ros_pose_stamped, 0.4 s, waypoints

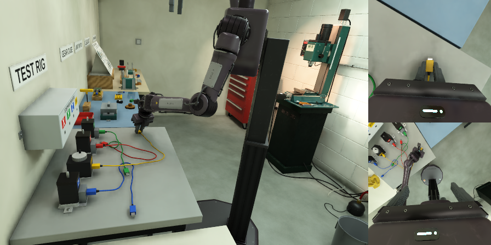R 376 23 644, 0 0 -100, 0 -100 0, 110. L 522 100 16, 35 -23 -91, -56 -83 -1, 19. Base. Camera -16 1173 559, 23 -90 -37, -95 -28 8
right_pose: {position: {x: 0.3756, y: 0.0233, z: 0.6438}, orientation: {x: 1.000, y: 0.000, z: -0.001, w: 0.001}}
right_gripper: {position: 0.1100}
left_pose: {position: {x: 0.5218, y: 0.0997, z: 0.0162}, orientation: {x: 0.934, y: -0.284, z: 0.207, w: 0.059}}
left_gripper: {position: 0.0186}
base: {forward: 0.0000, left: 0.0000, turn_left: 0.000}

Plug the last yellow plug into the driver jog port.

right_pose: {position: {x: 0.3754, y: 0.0233, z: 0.6438}, orientation: {x: 1.000, y: 0.000, z: -0.001, w: 0.000}}
left_pose: {position: {x: 0.5218, y: 0.0994, z: 0.0285}, orientation: {x: 0.934, y: -0.284, z: 0.208, w: 0.059}}
left_gripper: {position: 0.0000}
base: {forward: -0.0001, left: -0.0001, turn_left: 0.000}
